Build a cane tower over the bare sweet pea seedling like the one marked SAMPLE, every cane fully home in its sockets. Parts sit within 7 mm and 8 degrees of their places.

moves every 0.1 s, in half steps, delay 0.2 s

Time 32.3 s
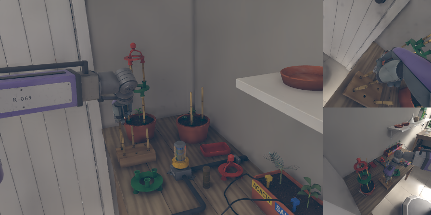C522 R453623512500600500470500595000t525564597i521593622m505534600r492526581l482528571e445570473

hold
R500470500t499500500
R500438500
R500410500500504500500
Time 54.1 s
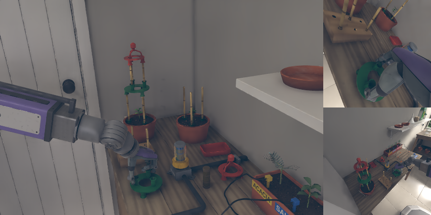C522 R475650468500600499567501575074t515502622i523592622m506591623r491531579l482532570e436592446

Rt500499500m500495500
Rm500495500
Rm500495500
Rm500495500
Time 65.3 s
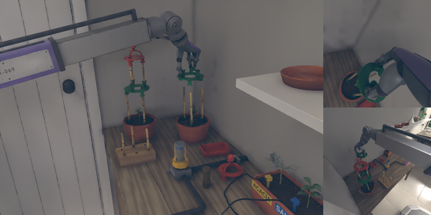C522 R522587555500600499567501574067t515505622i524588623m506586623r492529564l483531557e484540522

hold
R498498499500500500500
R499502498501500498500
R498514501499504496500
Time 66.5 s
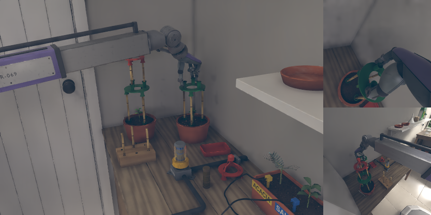C522 R523598556503600498570499571067t515505622i524588623m506586623r492529564l483531557e482549524

hold
Rt501509500i499496501m500497500r500500499
Rt500502500i500499500m500499500r500500499
Rt500499500i500501500m500501500r499500500l499500500
Rr499500500l499500500
Rt500499500m500501500r500500499l501500500
Rt500499500i500501500m500501500r501500500l501500500
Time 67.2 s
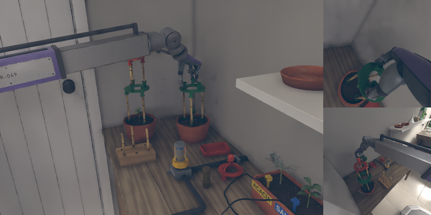C522 R523598556503600498570499571070t515504622i524590623m506587623r492529564l482531557e482549524

Rt500496500i500503499m500504500
Rt500493499i500508498m500510500r500500504l500501504
Ri500508498m500510500r499501509l500500508
Rt500497500i500505499l500501510
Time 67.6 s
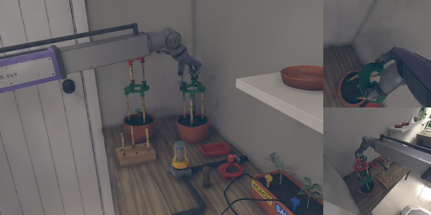C522 R523598556503600498570499571075t515501622i524592622m506589623r493529564l482531556e482549524

Rl500500505
Ri500499500r500501503l500501502
R498490499r500501503l500501502
R499462498
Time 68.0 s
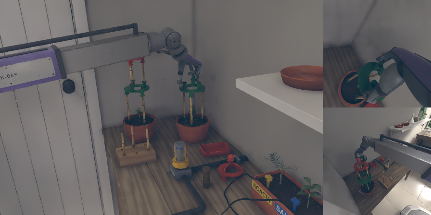C522 R523598556503600498570499571087t515496622i524598621m506598623r492530573l482531565e482549524

R493434494r499501504l500501505
R479416478
R461426459501498502500
R442462437
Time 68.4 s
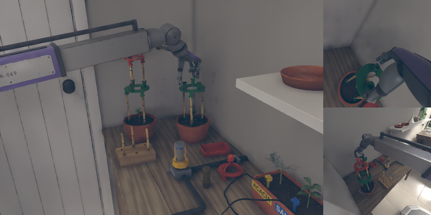C522 R522591556503600498570499571086t515497622i524597621m506598623r491531577l482532568e481541523

R431506426501498502500l500500501
R423536422
R424544420499498502500
R424546420
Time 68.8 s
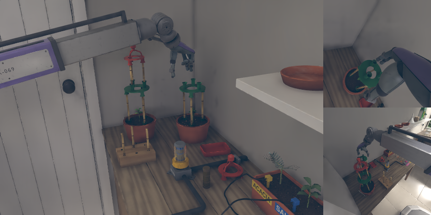C522 R512586545502600499569499572086t515497622i524597621m506598623r491531579l482532570e469540511

R423546422499498502500
R424548420
R423546422501498502500
R426546420
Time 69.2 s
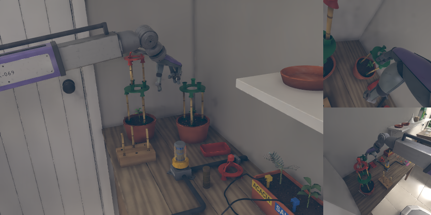C522 R496596528502600499569499573086t515497622i524597621m506598623r491531579l482532570e455548497

R425550422
R430556428499498502500
R440568439
R460574456
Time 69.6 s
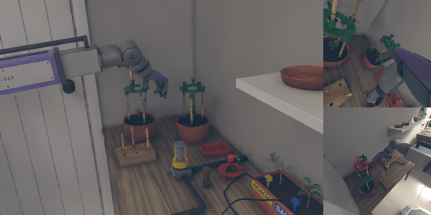C522 R482605514501600500568499573086t515497622i524597621m506598623r491531579l482532570e441556484

R478568475
R490544489499500502500
hold
hold
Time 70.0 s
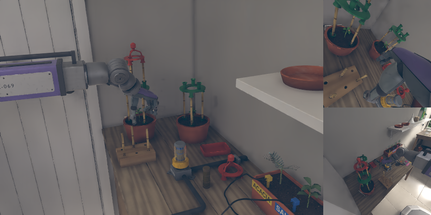C522 R477617508500600500568500574086t515497622i524597621m506598623r491531579l482532570e436566479

R500498500
Rt506500500i497496501m498498500r501496500l502497500
Rt522514498i497495501m498483500r501495501l502496500
Rt524522500m498483501l502497501
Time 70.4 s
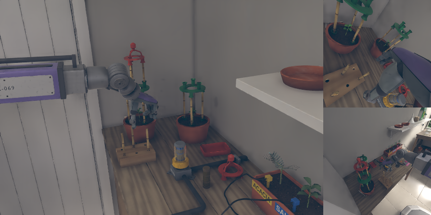C522 R477618508500600500568500574084t518497622i523595621m505597623r491530579l482531570e437566479

Rt521540498m498486502l501498502
Rt514543492m500480496
Rt507541489m500480495
Rt503527489i500499500m501480494
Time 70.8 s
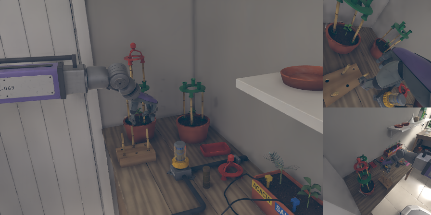C522 R477618508500600500568500574038t542532621i521592622m503578624r492527581l484528571e437566479

Rt499517490m501481492
Rt497512490m501482491
Ri500499500m501483489
Ri500498501m501485488
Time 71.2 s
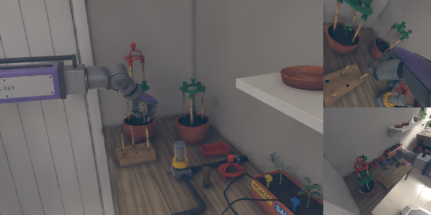C522 R477618508500600500568500574000t544563606i521591622m505549613r492527581l484528571e436566479

Rm501486489
Ri500500501m500491492
Ri500502500
R498508499
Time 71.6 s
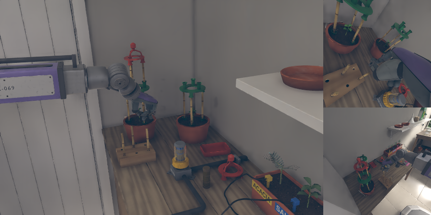C522 R477618508500600500568500574000t542565603i521590623m506534601r492527581l484528571e436566479

R498532499
R498560499
R501574498
R500574500
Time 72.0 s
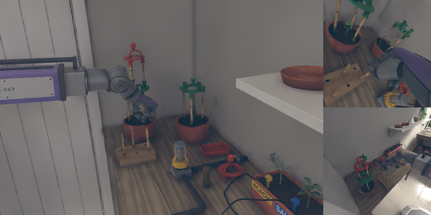C522 R476625508499600500568500574000t542565603i521592622m505534600r492527581l484528571e436571479

R498566501
R495552503
R496530501
hold
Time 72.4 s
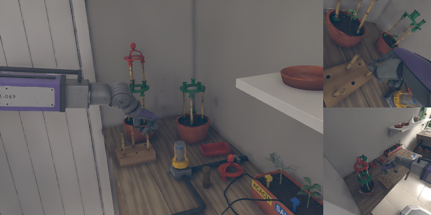C522 R476637509500600500568500574000t542565603i521592622m505534600r492527581l484528571e437581479

hold
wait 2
Rt496503498
Rt485507495
hold
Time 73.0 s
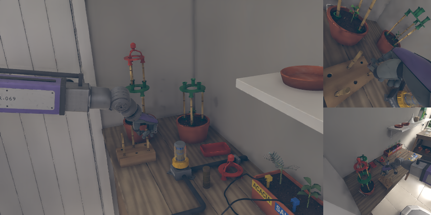C522 R476638509500600500568500574000t542565603i521592622m505534600r492527581l484528571e436582479

Rt488505496
Rt495502498
Rt497501498
Rt495498498m501499500
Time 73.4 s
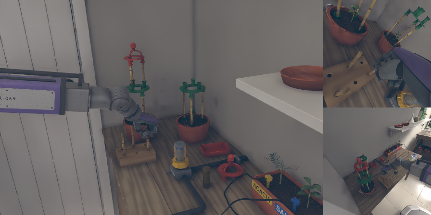C522 R476638509500600500568500574000t527572599i521592622m505534600r492527581l484528571e436582479

Rt495494500m501499499
Rt496491502
Rt496492501
Rt496496499m500501501
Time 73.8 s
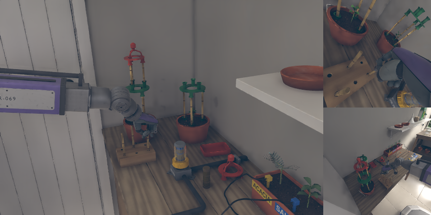C522 R476638509500600500568500574000t525569597i521592622m506533599r492527581l484528571e436582479

hold
hold
R500468500t499499500l499501501
R500436500
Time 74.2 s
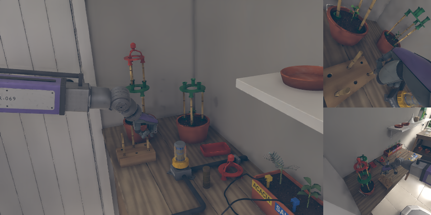C522 R476638509500600500568500574000t524564596i521592622m506533599r492527581l484528571e436582479

R498408499
R498398499500502500500
R501388504500504500500m500501501
R503384513500504500500t499500500
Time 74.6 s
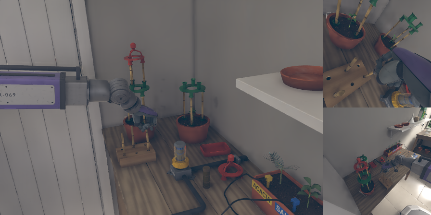C522 R476623509500600500568500573000t525563597i521592622m506533599r492527581l483528572e436571479

R508386531500506500500
R513394551500506500500
R520412574500506500500
R526428590500506500500
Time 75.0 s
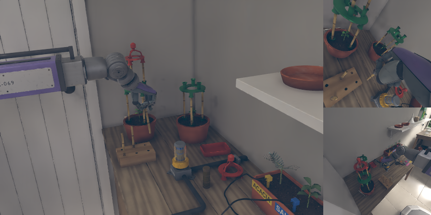C522 R477605512500600500570500571000t525563597i521592622m506534600r492527581l483528572e437554484

R532442599500506500500
R539448603501506498500
R548452600501506498500
R558452592
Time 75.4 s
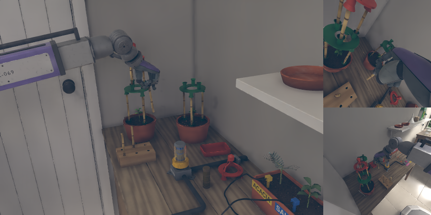C522 R483591532500600499573501568000t525563597i521592622m506534600r492527581l483528572e443544500

R572452581502506499500
R582452571502506499500
R592452559502506499500
R597452548500506500500
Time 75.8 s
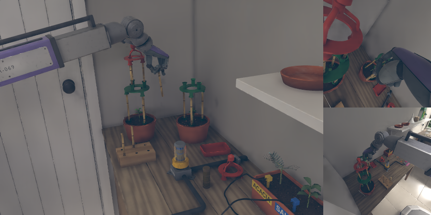C522 R494583546500600499575500566000t525563597i521592622m506534600r492527581l483528572e455536516

R606454538
R603456531501506498500
R597460526
R579466521501504498500
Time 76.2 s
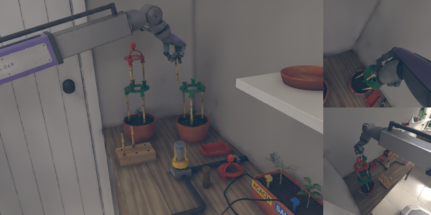C522 R512575556500600499577501563000t525563597i521592622m506534600r492527581l483528572e474528525

R549478511
R520488503
hold
hold
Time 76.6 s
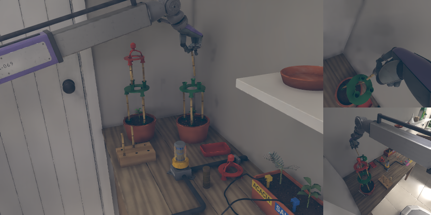C522 R526569560500600499579501561000t525563597i521592622m506534600r492527581l482528572e484524529

R499498498
hold
hold
R499498496
hold
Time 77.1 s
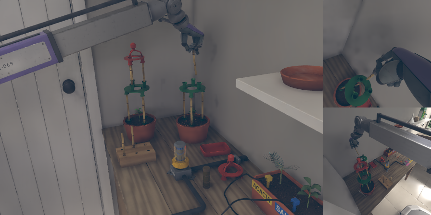C522 R526569560500600499579500561000t525563597i521592622m506534600r492527581l483528572e484524529

hold
hold
R498504499509500506500
R498512499517500513500
R498520499519500515500
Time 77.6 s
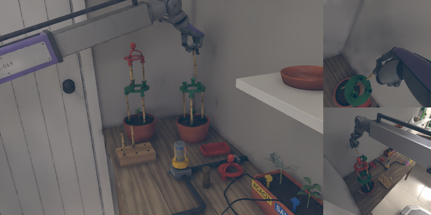C522 R526569559500600499579500561000t525563597i521592622m506534600r492527581l482528572e484524528

R499520498515500512500
R497524497
R499530498
R498538499502500501500
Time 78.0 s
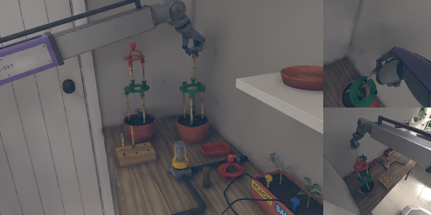C522 R526573560492599510579500561000t525563597i521592622m506534600r492527581l482528572e488529524

R498542499
R499530498
R499514498
hold
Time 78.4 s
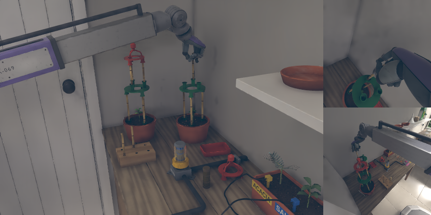C522 R525580560491599511579500561000t525563597i521592622m506534600r492527581l482528572e488535524

hold
Rt502503498m500499500
hold
Rt502502499
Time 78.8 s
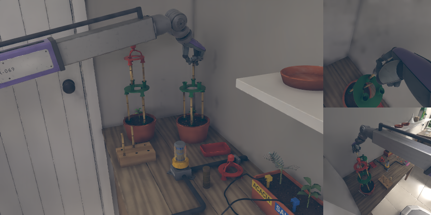C522 R525581560491599511579500561000t525564596i521592622m506534600r492527581l482528572e488536524

Rt502500500
hold
Rt502502499
hold
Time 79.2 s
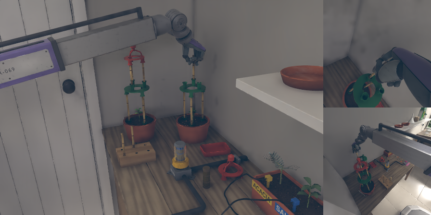C522 R525581560491599511579500561000t528566595i521592622m506533600r492527581l482528572e488536524

Rt502502499
hold
hold
Rt501500500
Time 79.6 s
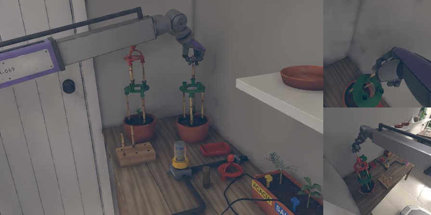C522 R525581560491599511579500561000t530568594i521592622m506533600r492527581l482528572e488536524

hold
R499490498t508500498
R499462496t508500498
R499432496
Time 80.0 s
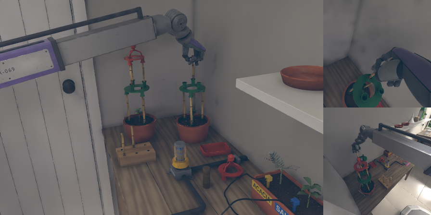C522 R525581560491599511579500561000t532568594i521592622m506533600r492527581l482528572e488535524

R500410494498496499500
R490408489499490498500
R470428473499480498500
R447460457499472496500
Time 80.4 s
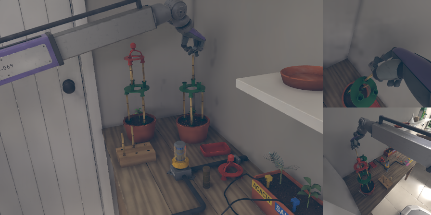C522 R525567559491599510577500563000t539568592i521592622m506533600r492527581l482528572e488523523

R432506443499468496500
R426540437497468495500
R422562434497472497500
R420566433499474498500
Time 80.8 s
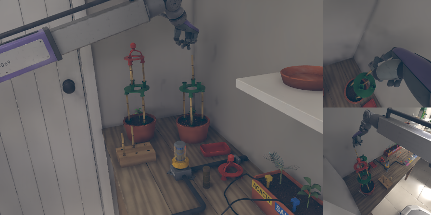C522 R514566550493599508564499577000t539568592i521592622m506533600r492527581l482528572e480522513

R419568431499476498500
R418570433499474498500
R418568433497474497500
R420568433497474497500
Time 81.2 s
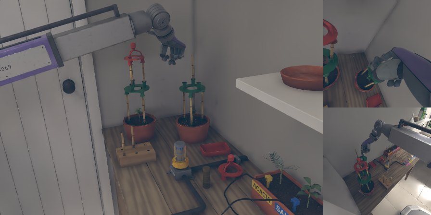C522 R498580536495600505549498587000t539568592i521592622m506533600r492527581l482528572e468534501

R420566433497476497500
R421568432499476498500
R418568433499476498500
R420568433497474497500
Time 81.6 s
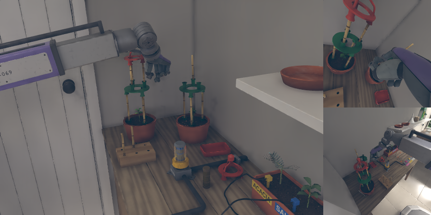C522 R485592525496600503536498593000t539568592i521592622m506533600r492527581l482528572e456545489

R420568433497474497500
R420568433497474497500
R420568433499476498500
R422566436497476497500
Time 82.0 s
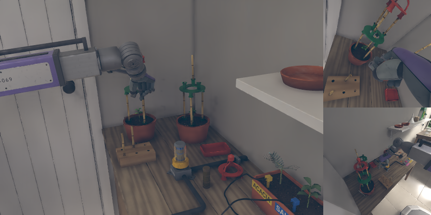C522 R470605513498600502520499598000t539568592i521592622m506533600r492527581l482528572e445556478

R430560442496478499500
R444548452496482499500
R468526471
R487510488
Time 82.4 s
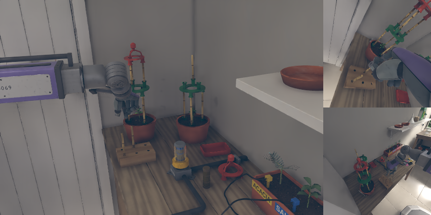C522 R457616502500600500506500600000t539568592i521592622m506533600r492527581l482528572e435565469

hold
hold
hold
hold
R500498500
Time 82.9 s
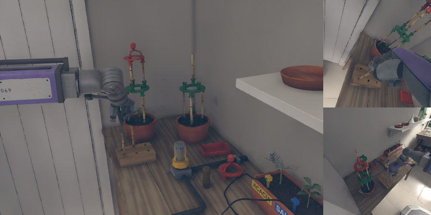C522 R456618501500600500505500600000t539568592i521592622m506533600r492527581l482528572e433566469

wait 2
R502528501
R502558501502498501500
R502578501
R500576500
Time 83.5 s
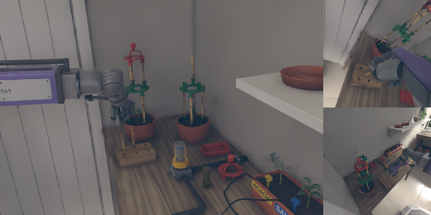C522 R456625501500600500504500600000t539568592i521592622m506533600r492527581l482528572e434570469

R498568499
R494556498
R494534498
hold
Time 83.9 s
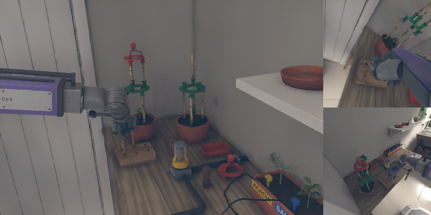C522 R456636501500600501504499600000t539568592i521592622m506533600r492527581l482528572e434581469

hold
hold
Rt490505503m499500500
Rt489505503
Rt490504502
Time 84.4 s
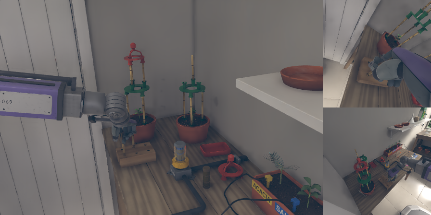C522 R455638501500600500504500600000t538568592i521592622m506533600r492527581l482528572e434582469

Rt494502502
Rt496501501
Rt496502496m500501499
Rt496499497
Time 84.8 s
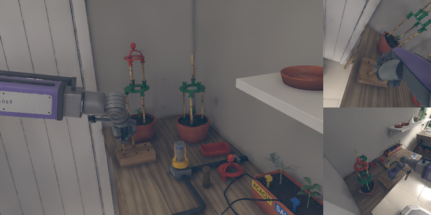C522 R455638501500600500504500600000t527572596i521592622m505533600r492527581l482528572e434582469

Rt497496499
Rt497494500
Rt497495499
Rt497497497m500500501
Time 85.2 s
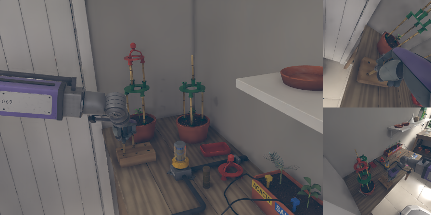C522 R455638501500600500504500600000t525570594i521592622m506534599r492527581l482528572e434582469

hold
hold
R500468500t500502499
R502436501
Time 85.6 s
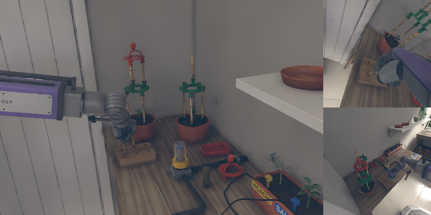C522 R455638501500600500504500600000t525567592i521592622m506533599r492527581l482528572e434582469

R511410507500504500500t499502499
R523406516500508500500t499501499
R545410535500510500500t500501500
R565418550500512500500
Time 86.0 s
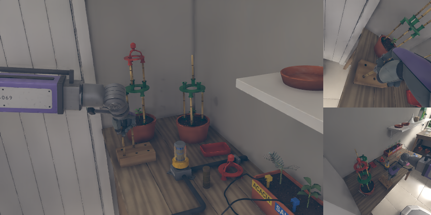C522 R457626502500600500505500600000t526568591i521592622m506534599r492527581l482528572e435571470

R579426562500512500500
R583428563500514500500
R583428563500512500500
R581428561502514499500
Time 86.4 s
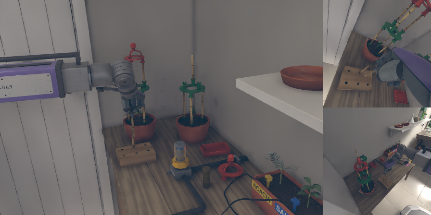C522 R468611511500600500512500599000t526569591i521592622m506534600r492527581l482528572e446559479

R581428561502512499500
R581428561501514498500
R581428561500514500500
R579428560501514498500
